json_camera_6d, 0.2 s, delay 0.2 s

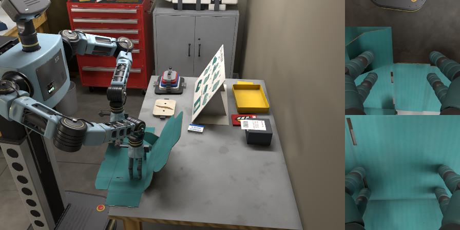R -149 225 1437, 1 82 58, 11 -57 81, 100, tips 19 -58 131, 19 58 131, -19 59 131, -19 -58 131. L -251 94 1576, 0 86 52, 10 -51 85, 75, tips 19 45 131, 19 -46 131, -19 -47 131, -19 47 131. Base. Camera 1826, -1 -82 -58
{"right": {"position": [-0.149, 0.225, 1.437], "rotation": [-0.994, -0.056, 0.091, 0.106, -0.574, 0.812], "gripper": 0.100, "thumb": [0.019, -0.058, 0.131], "index": [0.019, 0.058, 0.131], "middle": [-0.019, 0.059, 0.131], "ring": [-0.019, -0.058, 0.131]}, "left": {"position": [-0.251, 0.094, 1.576], "rotation": [-0.995, -0.050, 0.082, 0.096, -0.514, 0.853], "gripper": 0.075, "thumb": [0.019, 0.045, 0.131], "index": [0.019, -0.046, 0.131], "middle": [-0.019, -0.047, 0.131], "ring": [-0.019, 0.047, 0.131]}, "base": [0.000, 0.000, 0.000]}

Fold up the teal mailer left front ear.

{"right": {"position": [-0.158, 0.223, 1.379], "rotation": [-0.994, -0.057, 0.092, 0.108, -0.577, 0.810], "gripper": 0.101, "thumb": [0.019, -0.058, 0.131], "index": [0.019, 0.058, 0.131], "middle": [-0.019, 0.058, 0.131], "ring": [-0.019, -0.058, 0.131]}, "left": {"position": [-0.196, 0.111, 1.533], "rotation": [-0.995, -0.053, 0.080, 0.096, -0.570, 0.816], "gripper": 0.023, "thumb": [0.019, 0.017, 0.127], "index": [0.019, -0.008, 0.124], "middle": [-0.019, -0.008, 0.124], "ring": [-0.019, 0.008, 0.124]}, "base": [0.000, 0.000, 0.000]}
